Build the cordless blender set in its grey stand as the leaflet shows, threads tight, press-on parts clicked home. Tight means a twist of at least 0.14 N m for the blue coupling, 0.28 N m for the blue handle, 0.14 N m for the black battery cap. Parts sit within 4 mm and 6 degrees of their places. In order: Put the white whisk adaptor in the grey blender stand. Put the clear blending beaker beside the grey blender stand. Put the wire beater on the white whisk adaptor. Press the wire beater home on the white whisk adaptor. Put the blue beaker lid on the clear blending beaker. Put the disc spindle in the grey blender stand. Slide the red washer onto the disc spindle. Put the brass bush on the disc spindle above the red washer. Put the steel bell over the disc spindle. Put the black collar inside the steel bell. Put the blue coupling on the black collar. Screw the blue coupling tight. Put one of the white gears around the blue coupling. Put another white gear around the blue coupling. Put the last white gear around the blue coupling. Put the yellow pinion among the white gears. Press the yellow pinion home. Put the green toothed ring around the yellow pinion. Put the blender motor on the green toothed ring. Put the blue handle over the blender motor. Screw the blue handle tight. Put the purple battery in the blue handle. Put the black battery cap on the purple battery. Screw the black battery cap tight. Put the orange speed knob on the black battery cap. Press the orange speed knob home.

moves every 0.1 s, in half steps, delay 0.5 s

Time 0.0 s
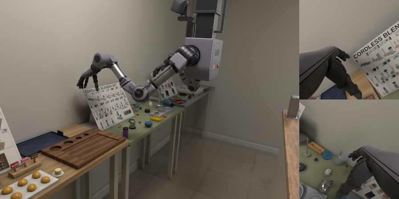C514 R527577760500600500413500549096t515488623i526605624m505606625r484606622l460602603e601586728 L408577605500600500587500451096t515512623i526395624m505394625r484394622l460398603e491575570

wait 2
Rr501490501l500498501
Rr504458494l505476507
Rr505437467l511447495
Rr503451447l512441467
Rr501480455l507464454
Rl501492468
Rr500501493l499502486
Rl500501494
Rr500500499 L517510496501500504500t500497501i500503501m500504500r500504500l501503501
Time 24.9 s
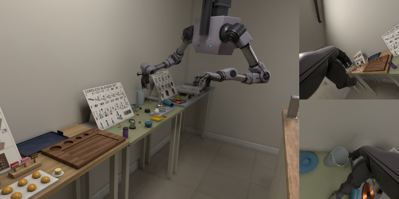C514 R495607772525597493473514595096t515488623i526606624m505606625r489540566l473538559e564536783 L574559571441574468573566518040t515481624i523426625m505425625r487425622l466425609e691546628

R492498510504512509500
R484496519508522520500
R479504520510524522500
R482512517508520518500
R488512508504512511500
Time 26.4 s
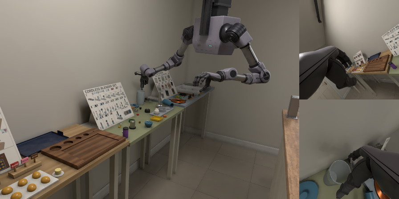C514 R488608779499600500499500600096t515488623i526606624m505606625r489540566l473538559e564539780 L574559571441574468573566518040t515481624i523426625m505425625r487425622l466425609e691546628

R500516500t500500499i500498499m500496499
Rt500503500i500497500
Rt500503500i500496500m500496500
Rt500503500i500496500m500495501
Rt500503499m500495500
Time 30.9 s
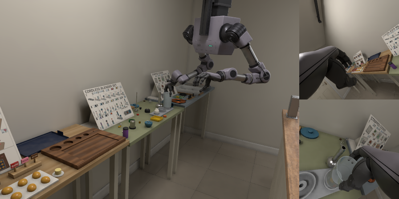C514 R549614749501600500461500592073t515504625i525592626m505591625r488543556l472539551e631541754 L574559571441574468573566518040t515481624i523426625m505425625r487425622l466425609e691546628

R500504500
R500504500
R500504500t505543493l500501499
R500500500
hold
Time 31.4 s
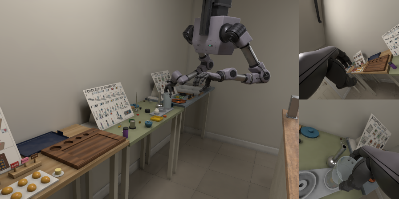C514 R549616749501600500461500592073t515504625i525592626m505591625r488543556l472539551e631541753 L574559571441574468573566518040t515481624i523426625m505425625r487425622l466425609e691546628

hold
hold
hold
hold
R500498500
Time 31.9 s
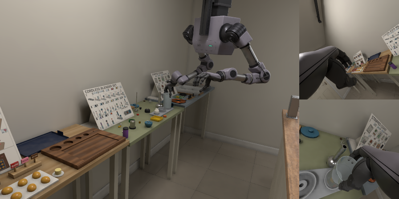C514 R549616749501600500461500592073t516503625i525592626m505591625r488543556l472540551e631541753 L574559571441574468573566518040t515481624i523426625m505425625r487425622l466425609e691546628

R502494500
R500492500
R500494498
R498496498
hold
R498500500
R500502500
R500504500
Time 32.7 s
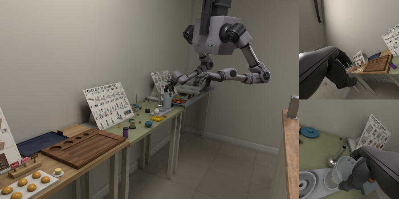C514 R549615749501600500461500592073t516503625i525592626m505591625r488543556l472540551e631541753 L574559571441574468573566518040t515481624i523426625m505425625r487425622l466425609e691546628

R500504500
R500504500
R500504500
R500504500
R500504500
R500504500
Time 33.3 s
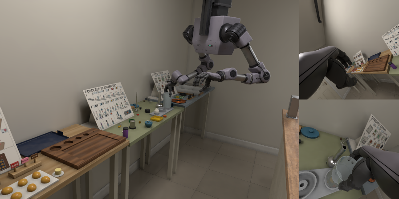C514 R549615749501600500461500592073t516503625i525592626m505591625r488543556l472540551e631541753 L574559571441574468573566518040t515481624i523426625m505425625r487425622l466425609e691546628

R500506500t503543493m500479497
hold
hold
hold
R500500500t501524499i499487500m500488499
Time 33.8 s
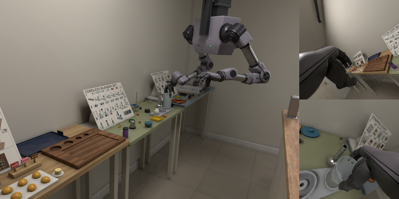C514 R549616749501600500461500592073t516503625i525592626m505591625r488543556l472540551e631541753 L574559571441574468573566518040t515481624i523426625m505425625r487425622l466425609e691546628

Rt500502500i500499500m500499500
Rt500499500i500501500m500501500
hold
Rt500501500i500501500m500501500
Rt500500501
Rt500497500i500504500m500504500
Rt500491499i501508500m500510500r500498504l500498504
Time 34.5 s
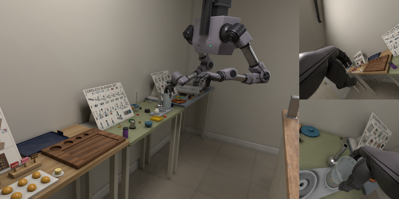C514 R549617749501600500461500592076t516502625i525593625m505592625r488543556l472540551e630542753 L574559571441574468573566518040t515481624i523426625m505425625r487425622l466425609e691546628

Rt500489498i501509499m500512500r500497506l501497505
Ri501506499r500498507l501498506
Rr500500506l500499505
hold
Rr500500502
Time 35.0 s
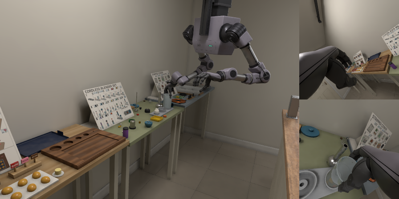C514 R549617749501600500461500592083t515499625i525597626m505595625r488542556l472540551e631542753 L574559571441574468573566518040t515481624i523426625m505425625r487425622l466425609e691546628

Rl500500501
hold
hold
hold
hold
